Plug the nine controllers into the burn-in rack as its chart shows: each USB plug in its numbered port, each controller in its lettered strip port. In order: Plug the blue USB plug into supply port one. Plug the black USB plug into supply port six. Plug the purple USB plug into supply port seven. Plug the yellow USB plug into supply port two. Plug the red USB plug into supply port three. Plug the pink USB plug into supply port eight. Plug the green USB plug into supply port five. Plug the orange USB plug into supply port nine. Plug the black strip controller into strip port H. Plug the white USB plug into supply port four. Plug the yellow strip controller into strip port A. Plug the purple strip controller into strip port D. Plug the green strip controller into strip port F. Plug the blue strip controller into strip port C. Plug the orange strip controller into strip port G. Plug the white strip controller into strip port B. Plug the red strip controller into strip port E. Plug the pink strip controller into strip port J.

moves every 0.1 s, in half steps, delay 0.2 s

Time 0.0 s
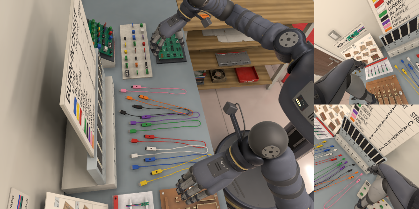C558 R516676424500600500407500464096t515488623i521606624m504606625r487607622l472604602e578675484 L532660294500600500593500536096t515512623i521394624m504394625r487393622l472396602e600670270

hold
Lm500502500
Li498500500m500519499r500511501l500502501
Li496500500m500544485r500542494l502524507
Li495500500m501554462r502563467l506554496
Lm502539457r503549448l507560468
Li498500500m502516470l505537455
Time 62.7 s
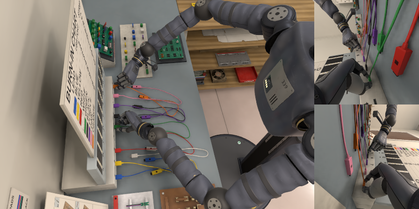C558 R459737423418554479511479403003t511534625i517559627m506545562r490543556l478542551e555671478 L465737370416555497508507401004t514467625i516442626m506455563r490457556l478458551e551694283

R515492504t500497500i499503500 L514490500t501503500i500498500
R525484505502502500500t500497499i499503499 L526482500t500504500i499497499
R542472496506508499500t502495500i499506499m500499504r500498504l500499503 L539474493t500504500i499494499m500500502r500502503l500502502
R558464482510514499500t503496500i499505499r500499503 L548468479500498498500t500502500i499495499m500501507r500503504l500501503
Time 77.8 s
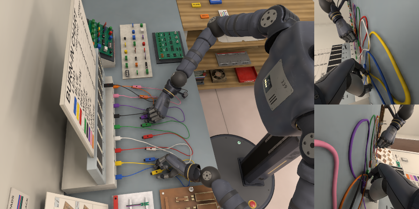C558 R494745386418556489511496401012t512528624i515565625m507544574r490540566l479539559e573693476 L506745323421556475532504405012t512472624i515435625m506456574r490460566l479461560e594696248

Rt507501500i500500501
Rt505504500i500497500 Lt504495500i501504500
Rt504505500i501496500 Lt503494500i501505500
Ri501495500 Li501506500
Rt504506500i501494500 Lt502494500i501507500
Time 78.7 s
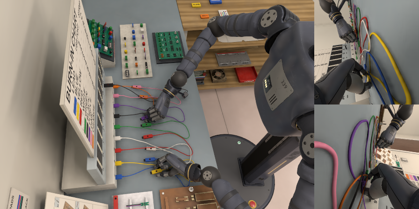C558 R494745386418556488511496401004t513534625i515563627m507544574r490540566l479539559e573693476 L506745324421556476532504405003t513465625i515438627m506456574r490460566l479461560e594696248

Rt502509497i502486496m500500499r500500499 Lt503488496i503517495m500500499r500499499l500500499
Rt503520493i504476491m500500497r500500497l500500497 Lt504479493i505527491m500500497r500500497l500500497
Rt504527490i506470487l501500497 Lt504473490i506532487
Rt504524491m500500497r500500497 Lm500500497r500500497l501500497
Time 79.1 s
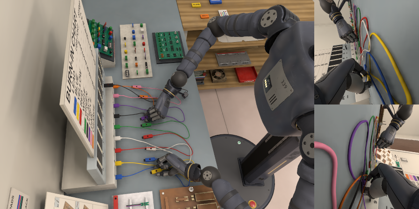C558 R494745385418556488512496401000t514537624i515561627m507544572r490540564l478539558e573693476 L506745324421556476532505405000t513462625i515439628m506456572r490460564l479461558e594697248

R501512504m500500497r500500497l501501498 L501512496m500500497r500500497
R499490504m500500497l501500498 L501492496499500496500i506532487m500500497r500500497l501499498
R498462502502502498500m500500497r500500497l500500498 L499468496499502496500m500500497r500500497l500499498
R494432489t503520493i505473490m500500497l500500498 L493438495500506500500t504478492i505529489m500500497r500500497l500500498
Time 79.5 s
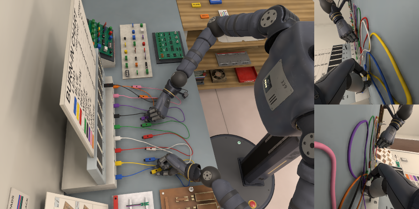C558 R494743386419557489511496401000t514537624i515560627m507544569r490540561l479540555e573692477 L507743324422557476532504405000t513462625i515440627m506456569r490460560l479460555e594696247

R490420475498502500500t502514496i503480494m500500497r500501497l500500498e482486499 L487426494502508502500t503484495i503522493m500500497l500500498
R481422452t502512496i503483494m500500497l500501498e468502476 L468422488502508502500t503486496i503519494m500500497r500499498l500499498
R472432431498502500500t502513496m500500497r500501498l500501498e453512456 L449424483502508500500m500500497
R464440418496502501500m500501498 L434432479502510500500l500499499
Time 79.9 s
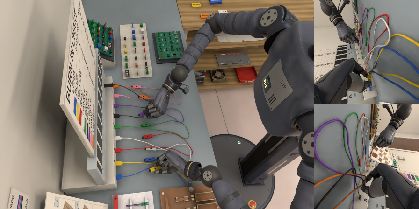C558 R492729380419557489510495401001t514535625i515559627m507544565r490541558l479540553e569690476 L503729322420557481527505404001t513464625i515441627m506456565r491460558l479460552e589686242

R460448415496502501500i503485495m500501498r499501499l500501499 L424440478504510501500m500499498r499499499l500499499
R451456420496502501500 L418456479504510501500
R438466430t501516495i502484495r500501499 L414472480502508502500
R423484454498502500500t502516495r500501499 L415490486502508502500r500498499
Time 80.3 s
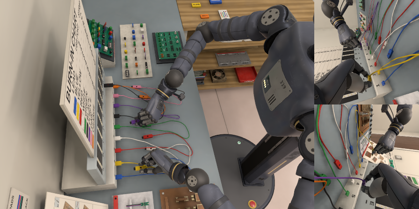C558 R483717363418557489508493401002t514535625i517559627m507545563r490542557l478542551e556692462 L487717318419557488520507402002t513465626i517442627m506455563r490459557l478458551e579675239

R416500477498502500500t502518494i502481493 L422502489502506502500
R430506492t503519493i504478492 L438502492
R453502496t503522492i504476490 L457500496
R478500499t503519493i503479492 L480500499
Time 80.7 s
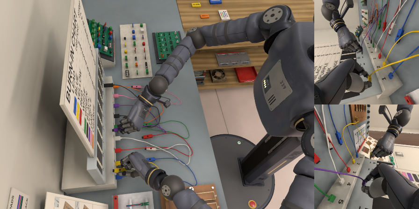C558 R465716356418557489507492401001t514536625i518559627m507545562r490543556l478542551e545687452 L469716316418556492516509402002t513465626i517442627m506455562r490457556l478458551e569670242

R492500501t502513496i498484494 L494500499
R498500500t505513496
Ri501485495 L500500500
hold
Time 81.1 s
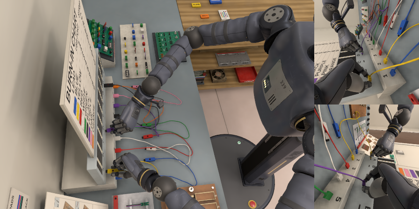C558 R463716356418556489507492401002t514535625i515559627m507545562r490543556l478542551e544686450 L468716315418556492516509402002t513465626i517442627m506455562r490457556l478458551e566669243

L500500500
hold
hold
hold
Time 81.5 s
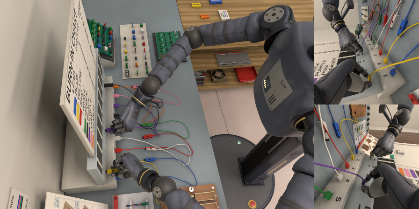C558 R463716356418556489507492401002t516535625i516559627m507545562r490543556l478542551e544686450 L467716315418556492516509402002t513465626i517442627m506455562r490457556l478458551e566669243

hold
R498502500502502500500t500513496i502486496 L498498500506498499500t503484495i502517494
R496502501504504499500 L496498501512496500500t503485496i502516495
R494500499504504499500t500512497i502487496 L494500499t503486496
R494498499 L492500499i502515495
R494498499m500500501 L492500499i501515495m500500501
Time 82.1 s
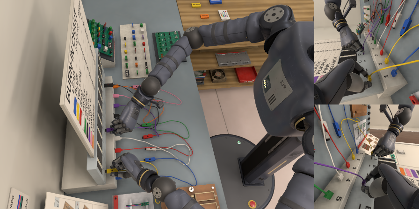C558 R462716356418557492505494400002t515535625i515559627m507545562r490543556l478542551e543686449 L467716315418556493518514403002t514465626i517442627m506455562r490457556l478458551e567671244

R492500501i502488496 L494502499r500500501
Rt501513496i502487496 L494500499
R494502499t501514495i502485495 Lt502484495i503517495
Rt502516495i503484495 Lt501482494i503519494r500500499
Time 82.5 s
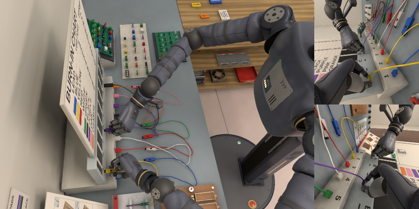C558 R461716356418557492505494400002t515535625i516559627m507545563r490543556l478542551e543686449 L466716316418556493518514403002t514465626i516442627m506455563r490457556l478458551e566671244

Rt501517494i503482494 Lt501481494i503520493
Rt501518494i503481493m500500499 Lt502479493i504521492m500500499
Rt501519493i503479492 Lt502477492i504523492
Rt501522492i504476491 Lt503474490i504525490
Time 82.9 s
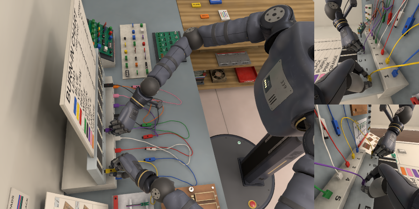C558 R461716356418557492505494400002t516535625i515559627m507545563r490543556l478542551e543686448 L466715316418556493518514403002t514465626i517442627m506455563r490457556l478458551e566670244

Rt502527489i505472488 L496502499494500499500t504470487i501530486
R494502501502500500500t502528488i505471487 L494500499490500497500t506469487i505531486
R492502499 L490500499492500499500
R488502500 L488502498
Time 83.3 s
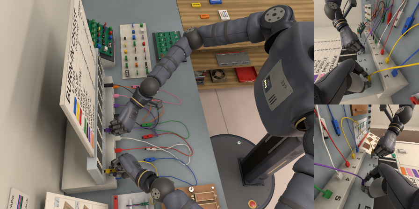C558 R461716356418557493505494400001t514536625i517558627m507545562r490543556l478542551e542685448 L466715315418557491518510402001t512465625i516443627m506455562r490457556l478458551e565669244

R486502500 L485504496
R482502500 L483504496
R480502499 L481504497
R480504499 L477502495
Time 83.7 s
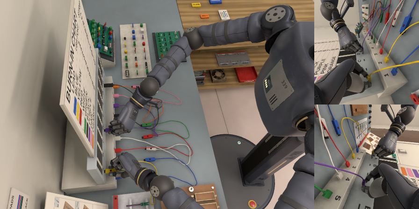C558 R461716355418557493505495400001t515536625i516558627m507545562r490543556l478542551e542685448 L465715316418557491517509402001t513465626i516443627m506455562r490457556l478458551e564668245

R478504501 L477504495
R480504501 L479504495
R480502499 L481504495
R478504499 L479504495
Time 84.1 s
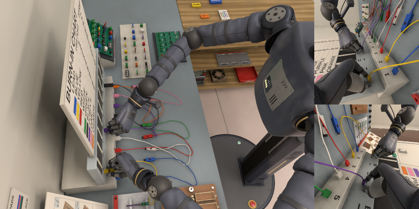C558 R460716355418557493505495400001t515536625i516558627m507545562r490543556l478542551e541684447 L464715315418557491517509402001t514465626i516443627m506455562r490457556l478458551e563668245

R476504499 L477504493
L477504493
Lt503469487
hold
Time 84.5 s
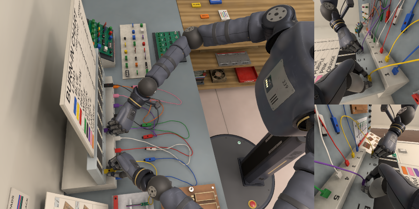C558 R459716355418557492505495400001t515535625i516557627m507545562r490543556l478542551e541684447 L464715316418557491517509402002t515465626i516443627m506455562r490457556l478458551e562667245

hold
R490502499t500515495i502486495 L490502497t501484495i503516495
R500500500t500501500i500500501 L500500500500500500500t501500500i500501500
R504500499t500499500i500501500 L502500500t500502500i499499500
R506498499t501498500i500502500 L506498499t500502500i499497500
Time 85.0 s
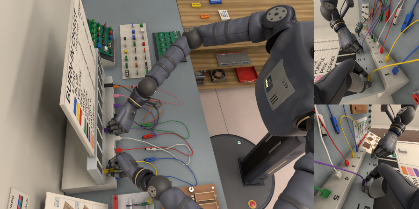C558 R460716355418557493505495400003t515534625i516558627m507545562r490543556l478542551e541684447 L464715316418557491517509402003t515467626i516443627m506455562r490457556l478458551e563668245

R514490500t500497499i499504499 L514490502t500503500i500497500
R527482504t500494499i499510499m500499503r500499502l500499501 L527484504t500505499i499491499m500500502r500501502l500501501
R542474512500498500500t500494499i499512498r500497503l500499503 L548478511498502500500t500506499i499490499m500503504r500503503l501503503
R555474521t500498500i500505499m500499507r500498506l500499503 L566482523498504498500t500502499i499495499m500501505r500502506l500502505
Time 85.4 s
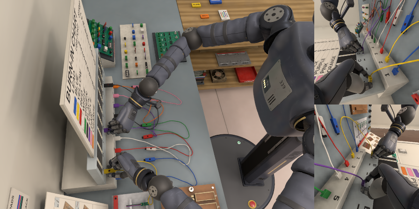C558 R462714355418557493505495400008t515530625i515562627m507545563r490542557l478541551e543685449 L467713316418557491517509402009t515471626i515438627m506455563r490457556l478459551e565668243

R566492537500498500500i500499499m500500504r500499504l501498504 L576508536498504498500i500500499m500501508r500501504l500501503
R572512553500496500500t500502500l501499505 L581538547496504499500t500498499l500500502
R571526561502496500500m499500502r500500502 L580554553m500500505r500500502l501500502e528554510
R569530561r500500502l500500502 L576558554496502501500i500501500e525558517
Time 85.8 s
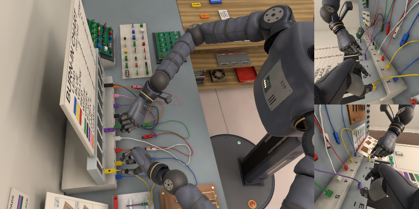C558 R476712363418557491507495400013t515528624i515567625m507544569r490540562l479539556e550687461 L483715323419557492514507401012t515473625i515433626m506457571r490460562l478461555e572673241

R567534561500498500500i500499500m500500502r500500502l500500502 L574562552496504501500m500499502r500500502l500500502
R565538560500496500500m500500502r500500502 L567564547498504498500i500501500r500500502l500500502
R558542553502496500500m500500502r500500502 L547558534498502498500m500500501r500500502
R546550542m500500502 L527550518498502500500r500500502l500500502
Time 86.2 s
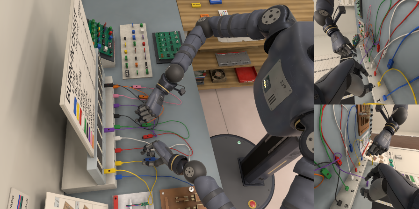C558 R491719376418557490509495401012t515528624i515566625m506543571r490540564l478539559e564688474 L499728334418557492512504401011t515472624i515434626m506456574r490460564l478461558e578685245

R525552523500498500500m500500502 L511532505
R507546507m500500502 L502512502
R500528500
R500510498
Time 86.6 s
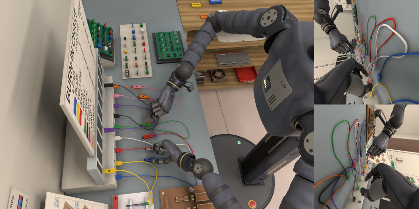C558 R498729382419557489511496401011t515528624i515566625m506543573r490540566l478539560e572690479 L502735336418557493511504401011t515472624i515434626m506457574r490460566l478461560e581690247

R500502500
hold
hold
R491510491502500500500t500503500i500497500 L495516505
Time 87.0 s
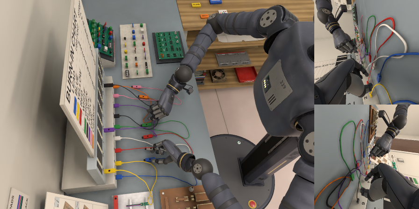C558 R498731381419557489511496401011t515528624i515566625m506543574r490540566l478539560e573690478 L502735336418557493511504401011t515472624i515434626m506457574r490460566l478461560e581690247

R483524482502498500500t500505499i500495499l500500499 L489528512500498500500
R481536478t500502500i500498500l501500500 L491532509
R483544482500498500500t500505499i500495499l501500499 L496528503
R490538489t501511497i502490497m500500497r500500498l500500498 L499522494
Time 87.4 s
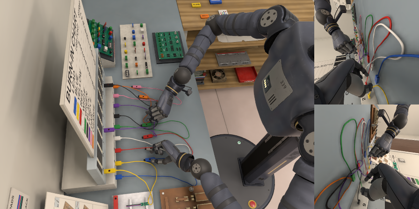C558 R495734379419557488512497401006t515532624i515562625m506543574r490540566l478539559e570693475 L501739338418557492512504401011t515472624i515434626m506457574r490460566l478461560e581694250

R495528495t500501500i500498500m500501500r500501500l500499500 L498516488
R489522495t499495501i499505501r500500501l500500501 L499520490
R481516495i499507502m500500502 L499524496
R481512497 L500516498
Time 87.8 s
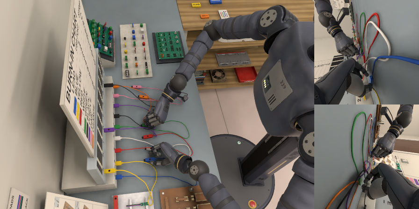C558 R493742377419557488512497401002t515535623i516559624m506544573r490540565l479539559e569695471 L500745336418557492512504401011t514471624i515434626m506457574r490460566l478461560e582695251

R490512497 Lt503500501
L500514498
R502504500 Lt504500501
R510502501
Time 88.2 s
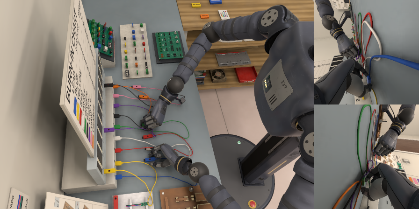C558 R490744376419557488512497401007t515531624i516563625m506544574r490540566l479539560e567696469 L500745336418556492512504401011t512472624i515435625m506457574r490460566l478461560e583696251

R516502502 Lt505500500
R519502503
R516504502 Lt506500500
R510510499
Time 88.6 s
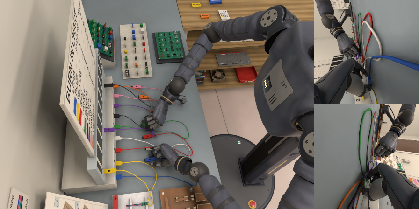C558 R494745376419557488512497401007t514531624i516563625m506544574r490540566l479539560e570697470 L500745336418556492512504401011t512472624i515435625m506457574r490460566l478461560e583696251

R502516498t502500500 Lt507500500
R500516500502500498500
Rt503501501 Lt508500500
R500516500
